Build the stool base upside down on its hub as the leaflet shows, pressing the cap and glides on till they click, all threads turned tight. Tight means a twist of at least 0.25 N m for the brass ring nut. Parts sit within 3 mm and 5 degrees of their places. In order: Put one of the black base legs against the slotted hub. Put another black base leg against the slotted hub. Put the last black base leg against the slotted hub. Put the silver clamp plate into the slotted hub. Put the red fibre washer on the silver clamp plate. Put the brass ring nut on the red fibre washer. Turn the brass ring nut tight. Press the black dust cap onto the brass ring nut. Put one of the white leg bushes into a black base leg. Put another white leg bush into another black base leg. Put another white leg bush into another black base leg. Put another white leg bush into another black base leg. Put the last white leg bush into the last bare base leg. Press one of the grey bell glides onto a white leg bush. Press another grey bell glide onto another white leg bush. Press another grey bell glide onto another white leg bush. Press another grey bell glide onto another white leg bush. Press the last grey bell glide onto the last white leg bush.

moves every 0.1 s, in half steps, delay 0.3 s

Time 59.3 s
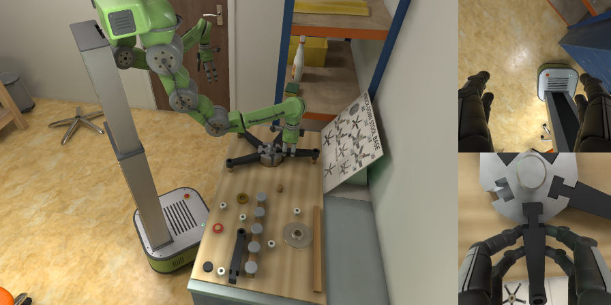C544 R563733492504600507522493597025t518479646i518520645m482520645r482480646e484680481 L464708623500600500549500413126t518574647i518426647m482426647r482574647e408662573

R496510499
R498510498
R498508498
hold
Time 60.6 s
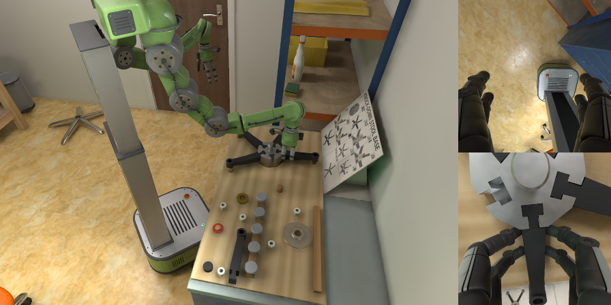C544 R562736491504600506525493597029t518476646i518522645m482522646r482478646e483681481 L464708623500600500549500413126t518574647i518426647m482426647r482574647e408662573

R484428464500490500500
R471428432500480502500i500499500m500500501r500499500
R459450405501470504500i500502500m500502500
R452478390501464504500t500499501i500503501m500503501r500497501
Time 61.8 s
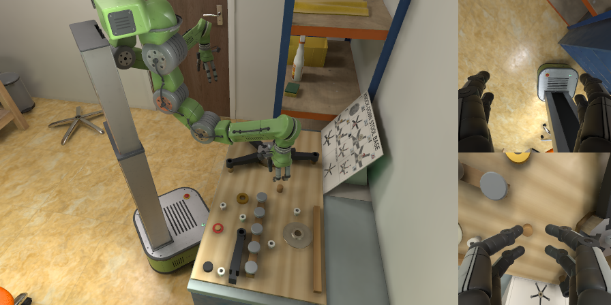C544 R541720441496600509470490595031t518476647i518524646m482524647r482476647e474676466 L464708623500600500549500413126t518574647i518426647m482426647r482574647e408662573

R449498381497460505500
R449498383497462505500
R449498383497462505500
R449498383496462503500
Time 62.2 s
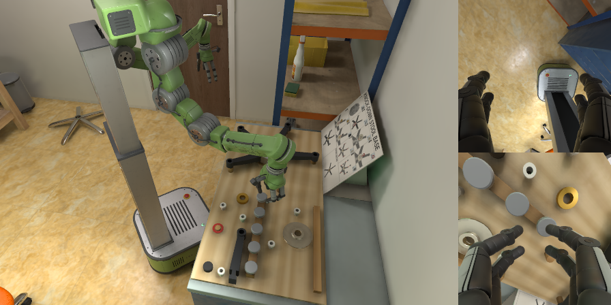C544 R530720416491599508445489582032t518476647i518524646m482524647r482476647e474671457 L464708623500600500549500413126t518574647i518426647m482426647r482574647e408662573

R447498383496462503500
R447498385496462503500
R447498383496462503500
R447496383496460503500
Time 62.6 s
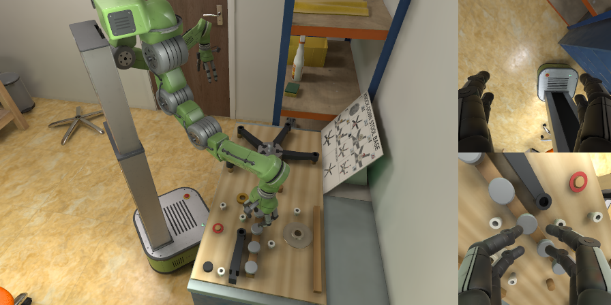C544 R519720391487599504424488564032t518476647i518524646m482524647r482476647e475666445 L464708623500600500549500413126t518574647i518426647m482426647r482574647e408662573

R447496383496460503500
R450498387494462501500
R456506400494468501500
R463516421496474501500
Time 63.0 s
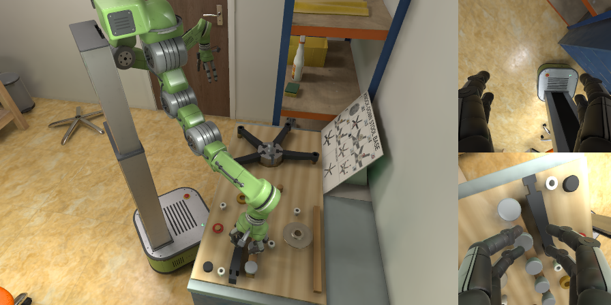C544 R508720366485599500409486540032t518476647i518524646m482524647r482476647e476660431 L464708623500600500549500413126t518574647i518426647m482426647r482574647e408662573

R476524451496482501500
R486528478
R495518493
hold
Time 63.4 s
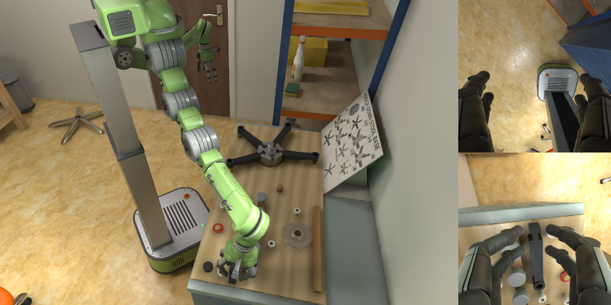C544 R500724348484599495403485522032t518476647i518524646m482524647r482476647e475654420 L464708623500600500549500413126t518574647i518426647m482426647r482574647e408662573

hold
hold
R494522499500498498500
R491544497
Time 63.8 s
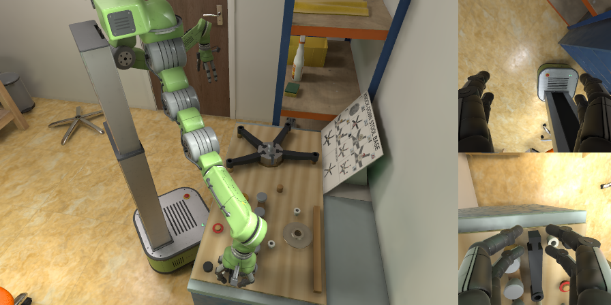C544 R500726347484599494403486521032t518476647i518524646m482524647r482476647e475655420 L464708623500600500549500413126t518574647i518426647m482426647r482574647e408662573

R490548500
R492536499
R494522501
R498508500
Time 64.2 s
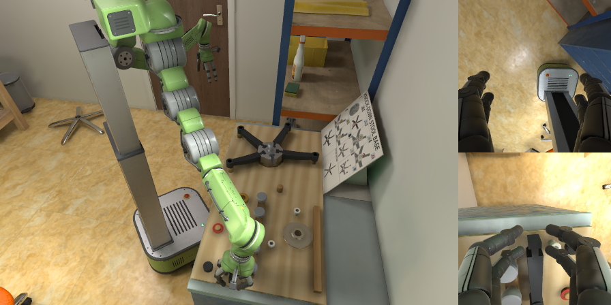C544 R499734347485599494403486520032t518476647i518524646m482524647r482476647e475656419 L464708623500600500549500413126t518574647i518426647m482426647r482574647e408662573

hold
hold
hold
hold
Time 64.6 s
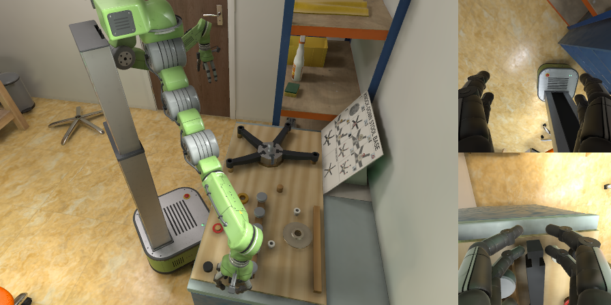C544 R498737347485599494403486520032t518476647i518524646m482524647r482476647e475656418 L464708623500600500549500413126t518574647i518426647m482426647r482574647e408662573

R496498501t500505500i500496500m500495500r500505500
hold
Rt500505500i500496500m500495500r500505500
Rt500505500i500496500m500495500r500505500
Ri500496500m500495500r500505500
Ri500496500m500499500r500501500
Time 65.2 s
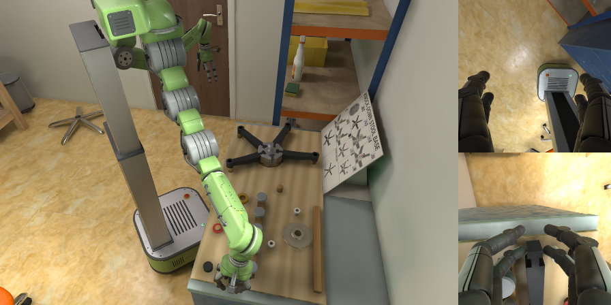C544 R498737347485599494403486520023t518481647i518521646m482520647r482480647e475656418 L464708623500600500549500413126t518574647i518426647m482426647r482574647e408662573

Rt500502499i500497499m500495498r500506498
Rt500506497i500491496m500488495r500513495
Rt500510495i500485493m500481492r500519492
Rt500510495i500485493m500479491r500521491
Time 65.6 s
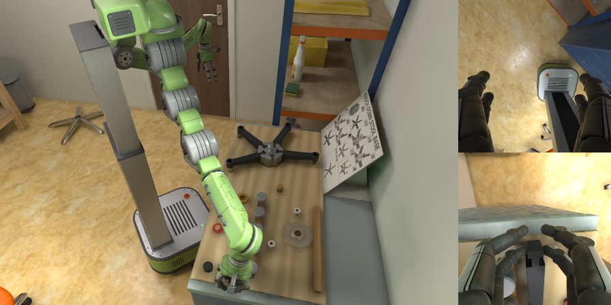C544 R498737347485599494403487520015t518485646i518516646m482519647r482481647e475656418 L464708623500600500549500413126t518574647i518426647m482426647r482574647e408662573

R498496500498496500500t500508496i500489495m500478490r500522490
R494496499498490500500t500502499i500497499m500482493r500518493
R492496499500486500500t500495503i500507504m500493498r500508498
R492496499500484500500t500493503i500510504m500496499r500505499
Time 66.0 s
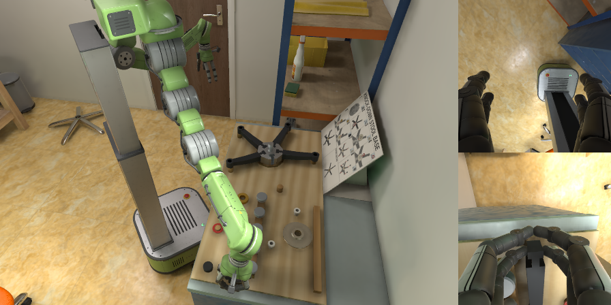C544 R498737347485599493403486519000t518493642i518505641m482517646r482482646e475656419 L464708623500600500549500413126t518574647i518426647m482426647r482574647e408662573

R492498499500488500500
R494498501500494500500t500502499i500498499m500488496r500512496
R498498500t500509496i500488495m500481492r500519492
Rt500513494i500481491m500474488r500526488
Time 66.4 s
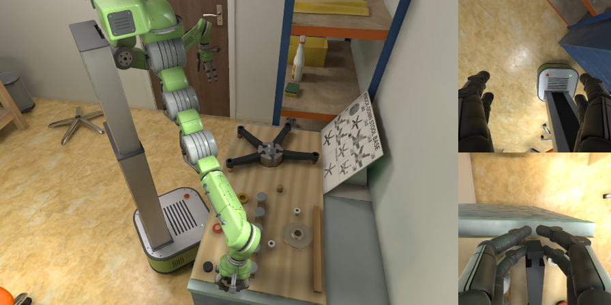C544 R497737346486599492401486509010t518487645i518513645m482518647r482482647e474658420 L464708623500600500549500413126t518574647i518426647m482426647r482574647e408662573

Rt500509496i500487494m500476489r500525489
Rt500503499i500495498m500480492r500520492
Rt500499500i500500499m500485494r500516494
Rt500488503i500511503m500497498r500503498
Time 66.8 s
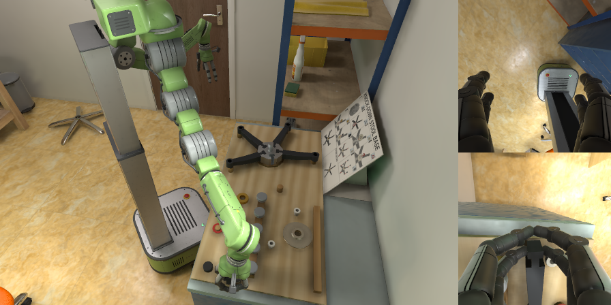C544 R497737346486599491401486509000t518493642i518505641m482517646r482482646e473658420 L464708623500600500549500413126t518574647i518426647m482426647r482574647e408662573

Rt500479504i500522505m500509500r500491500
Rt500480503i500523505m500512500r500488500
Rm500513501r500487501
Ri500507500m500507500r500493500
Ri500502500m500502500r500498500
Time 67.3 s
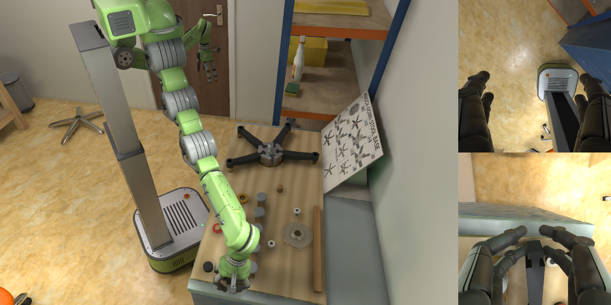C544 R497737346486599491401486509032t518475646i518523646m482523646r482476646e473658420 L464708623500600500549500413126t518574647i518426647m482426647r482574647e408662573

hold
Rr500501500
R498494502
R496476503
R497452505500500498500
R495444529500500486500
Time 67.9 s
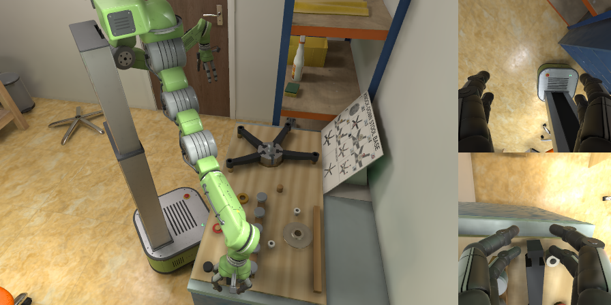C544 R497737346486599491401486509043t518470646i518530647m482530646r482470647e473658420 L464708623500600500549500413126t518574647i518426647m482426647r482574647e408662573

R490448562499500470500e449560575
R485462583500498462500e436572593
R484486590499498458500
R485510581500498460500
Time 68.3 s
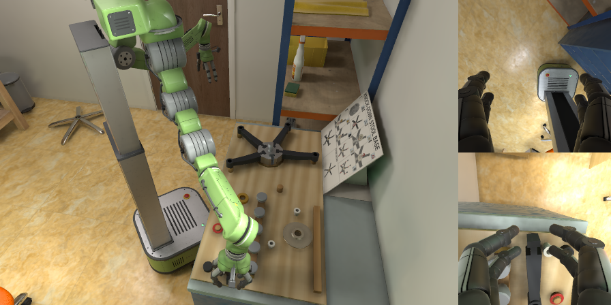C544 R497727350493599490401494508043t518470646i518530647m482530646r482470647e467665430 L464708623500600500549500413126t518574647i518426647m482426647r482574647e408662573

R490528554500500474500
R498530523500500488500
R499522506
hold
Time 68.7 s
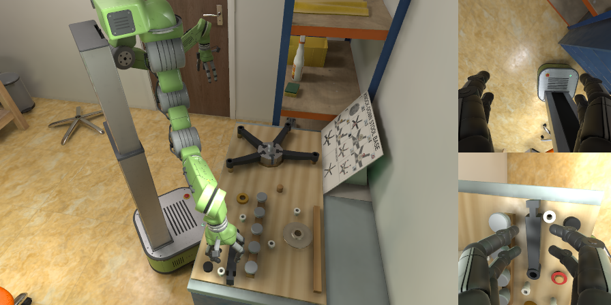C544 R495725368522597488403523507043t518470646i518530647m482530646r482470646e456676448 L464708624500600500549500413126t518574647i518426647m482426647r482574647e408662573

hold
R498496502
R500502502
R506522499502500498500
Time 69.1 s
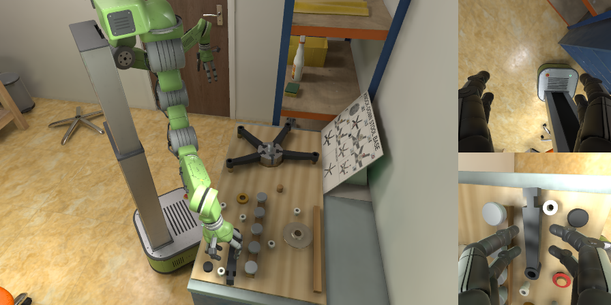C544 R495729369525596488404526507043t518470646i518530647m482530646r482470646e455677449 L464708623500600500549500413126t518574647i518426647m482426647r482574647e408662573

R510540496
R509542494
R507532495
R502518500
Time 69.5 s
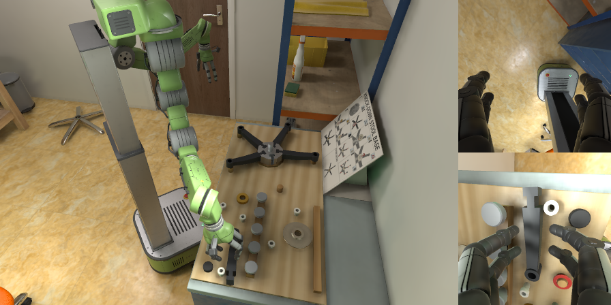C544 R496732369525596489404526507043t518470646i518530647m482530646r482470647e456678448 L464708623500600500549500413126t518574647i518426647m482426647r482574647e408662573

R500506500
R498500502
hold
hold
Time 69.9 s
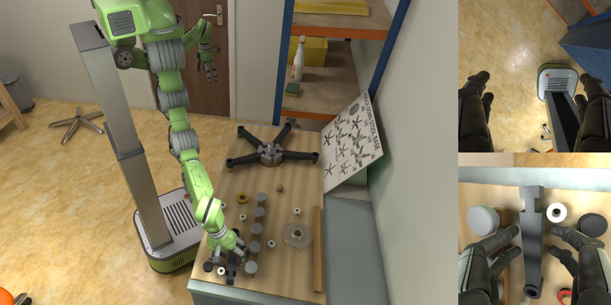C544 R498739368525596489404526507043t518470646i518530647m482530646r482470646e456679448 L464708623500600500549500413126t518574647i518426647m482426647r482574647e408662573

hold
Rt500503500i500496500m500497500r500504500
Rt500509500i500491500m500491500r500509500
R498498500t500511500i500488500m500489500r500512500
Rt500511500i500489500m500489500r500511500
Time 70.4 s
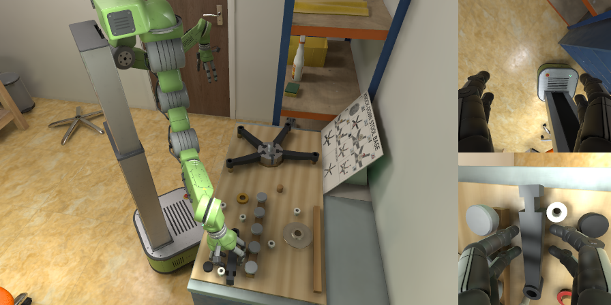C544 R498739368526596489404526507043t518470646i518529647m482530646r482470647e456679448 L464708623500600500549500413126t518574647i518426647m482426647r482574647e408662573

Rt500504498i500491497m500493498r500508497
Rt500516492i500473487m500476489r500525488
Rt500528485i500458475m500461477r500539477
Rt500530484i500456473m500459475r500542475
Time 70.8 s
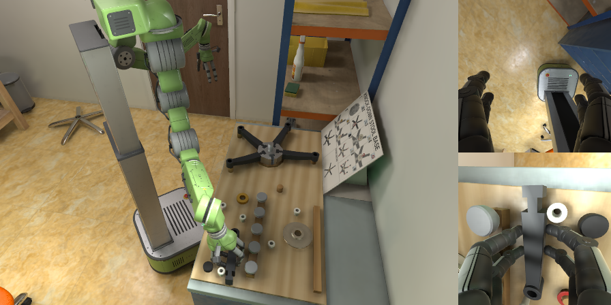C544 R498739368526596489404526507028t518479647i518523648m482522647r482478647e456679448 L464708623500600500549500413126t518574647i518426647m482426647r482574647e408662573

R498494500
R498470500r500540476
R501442506500504500500t501528486
R513420532500524502500
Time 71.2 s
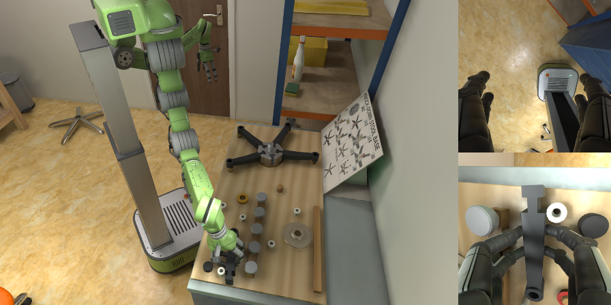C544 R498739368525596489404526507025t518480645i518521646m482520646r482481645e456679448 L464708623500600500549500413126t518574647i518426647m482426647r482574647e408662573

R526414563502548502500
R536434585504566499500
R544462598504576499500
R547484602504580499500
